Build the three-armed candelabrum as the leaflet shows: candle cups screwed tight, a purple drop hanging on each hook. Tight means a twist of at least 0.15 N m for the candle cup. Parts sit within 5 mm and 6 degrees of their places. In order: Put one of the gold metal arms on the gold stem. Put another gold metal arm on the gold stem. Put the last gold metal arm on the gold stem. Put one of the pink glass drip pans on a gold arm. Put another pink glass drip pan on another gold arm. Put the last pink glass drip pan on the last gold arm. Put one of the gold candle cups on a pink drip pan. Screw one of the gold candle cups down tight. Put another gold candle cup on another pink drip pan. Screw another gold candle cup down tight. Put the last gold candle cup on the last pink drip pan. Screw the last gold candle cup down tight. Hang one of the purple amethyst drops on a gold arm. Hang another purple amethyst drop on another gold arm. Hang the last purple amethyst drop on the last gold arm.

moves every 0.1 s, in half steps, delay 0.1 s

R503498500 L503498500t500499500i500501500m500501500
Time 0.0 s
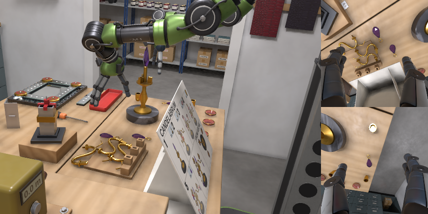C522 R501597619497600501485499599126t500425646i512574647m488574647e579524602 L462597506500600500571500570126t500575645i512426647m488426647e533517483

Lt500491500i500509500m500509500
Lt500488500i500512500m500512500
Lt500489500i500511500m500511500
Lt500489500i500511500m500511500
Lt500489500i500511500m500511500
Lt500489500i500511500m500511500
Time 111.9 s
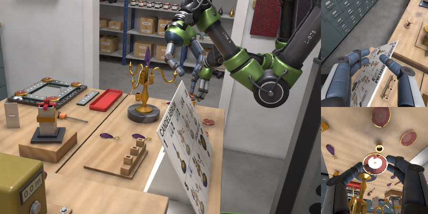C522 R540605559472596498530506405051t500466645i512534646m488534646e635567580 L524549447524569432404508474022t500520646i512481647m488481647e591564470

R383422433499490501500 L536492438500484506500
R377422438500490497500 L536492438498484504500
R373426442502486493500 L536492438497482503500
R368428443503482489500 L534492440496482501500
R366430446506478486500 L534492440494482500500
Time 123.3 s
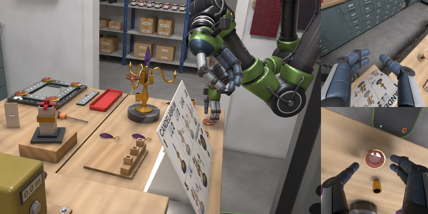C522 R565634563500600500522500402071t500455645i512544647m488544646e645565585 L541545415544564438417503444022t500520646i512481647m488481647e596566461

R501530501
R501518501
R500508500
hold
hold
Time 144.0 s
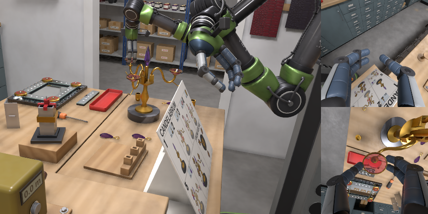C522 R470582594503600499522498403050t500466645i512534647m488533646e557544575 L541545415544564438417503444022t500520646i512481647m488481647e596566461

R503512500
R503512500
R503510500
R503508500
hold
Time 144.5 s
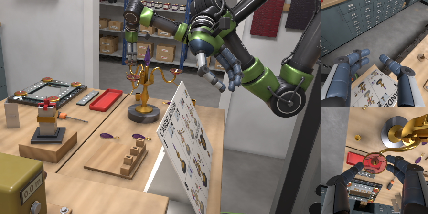C522 R469585594503600498522498403050t500466645i512534647m488533646e557545575 L541545415544564438417503444022t500520646i512481647m488481647e596566461

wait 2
Rt500503500i500497500m500498500
Rt500501500i500500501m500500501
Rt500498500i500502500m500502500
Rt500497500i500503500m500503500
Rt500496500i500504500m500504500
Rt500495500i500505500m500505500
hold
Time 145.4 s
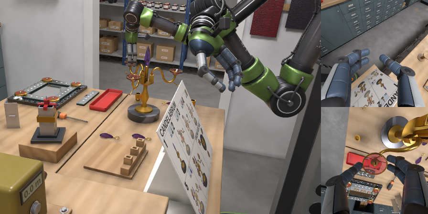C522 R470585594503600498522498403059t500462645i512538647m488538647e557545575 L541545415544564438417503444022t500520646i512481647m488481647e596566461

hold
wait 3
R503496500
R503492500
R503486500
R501474499
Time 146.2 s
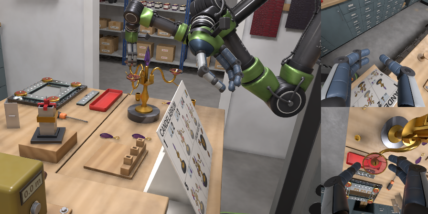C522 R470584594503600498522498403064t500459645i512540647m488540647e557545575 L541545415544564438417503444022t500520646i512481647m488481647e596566461

R501460499
R501450499
R503450500
R503460500
R503474500
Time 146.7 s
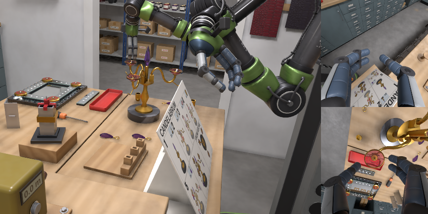C522 R470576594502600498522498403064t500459645i512540647m488540647e556543575 L541545415544564438417503444022t500520646i512481647m488481647e596566461

hold
hold
hold
hold
R529506509497500508500t500508500i500491500m500492500
R558516520493498519500t500502500i500498500m500498500
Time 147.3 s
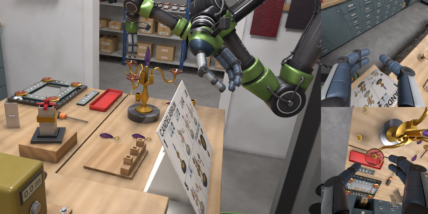C522 R470575594502600498522498403062t500460645i512539647m488539647e556544575 L541545415545564438417503444022t500520646i512481647m488481647e596566461

R587540537491498529500t500506499i500496499m500496499
R595562549490498533500t500505500i500495500m500495500
R573592558491502529500
R542614559493508522500t500505500i500495500
R507628558491514516500t500501500i500499500m500499500
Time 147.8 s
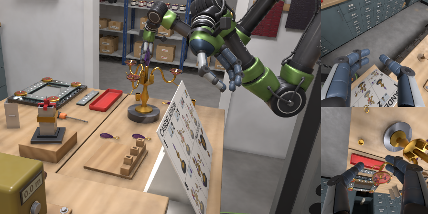C522 R485589604481598492522496403046t500468645i512531647m488532647e580560578 L542545415544564438417503444022t500520646i512481647m488481647e596566461

R487632560488520514500t500505499i500496499m500497499
R473630562479528516500t500501500i500498500m500497500
R467626562474532518500t500503500i500497500
R475608547475526517500t500499500i500499500
R486586529484516512500t500499500i500501500
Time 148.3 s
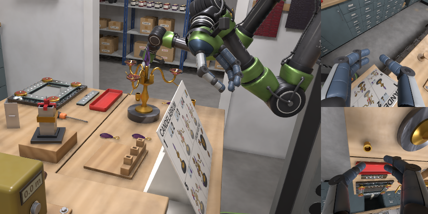C522 R480616616469593483506484402040t500471645i512528647m488529647e581560584 L541545415544564438417503444022t500520646i512481647m488481647e596566461

R495552512493508507500i500501500
R499524501
hold
hold
hold
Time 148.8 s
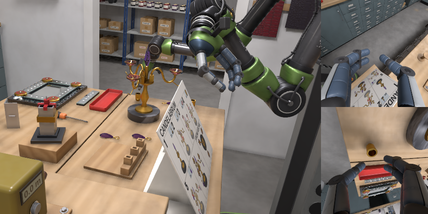C522 R479623617466592481503480402042t500470645i512529647m488529647e581559585 L541545415544564437417503444022t500520646i512481647m488481647e596566461

hold
R503514500
R504528499
R506544497
R506548497
R503546497
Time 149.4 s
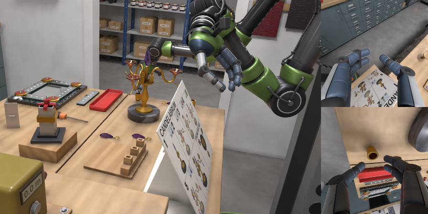C522 R479628617466592481503481402042t500470645i512529647m488529647e580559585 L541545415544564437417503444022t500520646i512481647m488481647e596566461

R503540497500500500500
R501528499
R503518500
R503508500
hold
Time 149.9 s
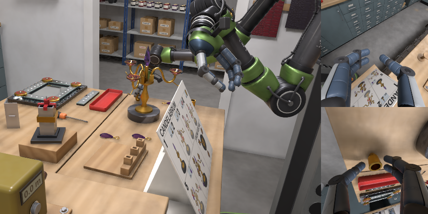C522 R479635617466592481503480402042t500470645i512529647m488529647e579558585 L541545415544564437417503444022t500520646i512481647m488481647e596566461

hold
hold
Rt500504500i500495500m500495500
hold
Ri500495500m500495500
Rt500504500i500495500m500495500
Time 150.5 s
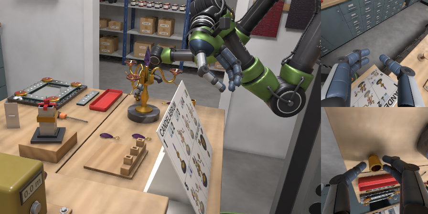C522 R479635617466592481503480402034t500474645i512525647m488524647e579558585 L541545415544564437417503444022t500520646i512481647m488481647e596566461

Rt500504500i500495500m500495500
Ri500495500m500495500
Rt500504500i500495500m500495500
Rt500504501i500495500m500495500
Ri500495500m500495500
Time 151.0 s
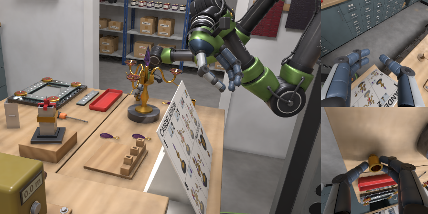C522 R479635617466592481503480402023t500479645i512519647m488518647e579558585 L541545415544564437417503444022t500520646i512481647m488481647e596566461

Rt500500499i500499500m500499500
Rt500503498i500497498m500497498
Rt500507497i500495498m500495498
Rt500509498i500493498m500494498
Ri500494498
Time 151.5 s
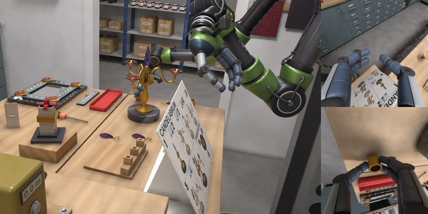C522 R479635617466592481503480402020t500480645i512518646m488517646e579558585 L541545415544564437417503444022t500520646i512481647m488481647e596566461

hold
Ri500493498m500494498
Rt500507497
hold
hold
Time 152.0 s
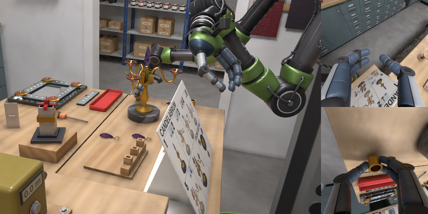C522 R479635617466592481503481402020t500480645i512518647m488516646e579558585 L541545415544564437417503444022t500520646i512481647m488481647e596566461

R503480497 L506502495501498501500
R506456495503498500500 L511504488504496504500
R514418482507494502500 L517506480505496506500
R523386469511490503500 L521508476507496507500
R535366452517484504500 L523510471507496507500
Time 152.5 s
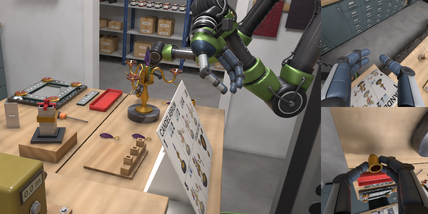C522 R481625615466592483506484401020t500480645i512517647m488516646e584561583 L543546413544567440418502442022t500520646i512481647m488481647e597566460

R546360440521480503500 L524512470508494509500
R553362431524476503500 L524512470510494508500
R557366422527476503500 L523512471508494506500
R558372415528474502500 L523510471508494506500
R559376410528470502500 L523510471508492506500
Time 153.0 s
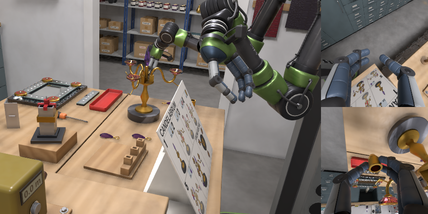C522 R491596601465594494521502402020t500480645i512517647m488516646e597566575 L547549407543572446421502439022t500520646i512481647m488481647e600567459

R556382401527468500500 L524510470508492506500
R552386394524466500500 L523512471508492506500
R546396383521462500500 L523512471508492506500
R541406375518460500500 L523512471508492506500
R531420364514456498500 L523510471510490505500
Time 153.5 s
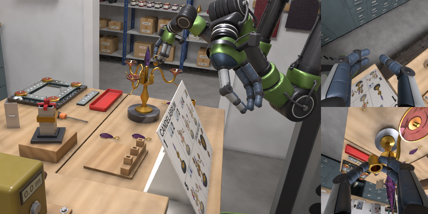C522 R502572576465594502547520414020t500480645i512517647m488516646e603567570 L552552400543578454425503434022t500520646i512481647m488481647e602567457

R525434357510454499500 L523510471510490505500
R512452349507452502500 L520510471508490503500
R506468345503450503500 L521512473508490503500
R497480341500448503500 L523512471507490502500
R494486341499446501500 L523512471505490503500
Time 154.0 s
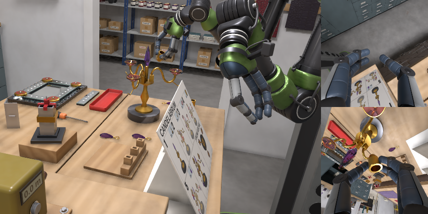C522 R504564547464593496571524433020t500480644i512517647m488516646e601566564 L556555395544581462429505429022t500520646i512481647m488481647e602567454

R490492339499446499500 L523510471505490503500
R490496339499446496500 L521510473504492502500
R487498339499446493500 L521510473506492500500
R485500339502444490500 L521512473506490500500
R483500338502444487500 L523512474506490500500
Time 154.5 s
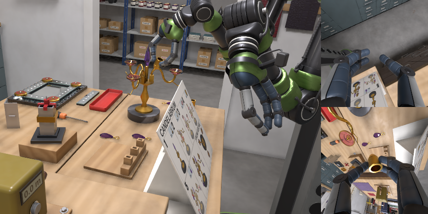C522 R501563514472595484591521465020t500480644i512517647m488516646e593563555 L560557389545583468434507425022t500520646i512481647m488481647e602567452

R483502338504442483500 L523512474504490502500
R482504339502442482500 L524512473503490500500
R483506343503440479500 L523510474503490500500
R486504368501446483500 L518508478503492500500
R488502400499456487500 L515506484504492502500
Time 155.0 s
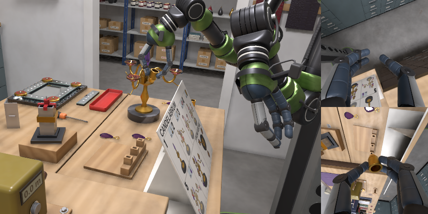C522 R498564481493598480599508506020t500480645i512517647m488516646e579553540 L564560383548584474440510421022t500520646i512481647m488481647e602567450

R495500443499472493500
R499498474
L503498503500500500500
hold
hold
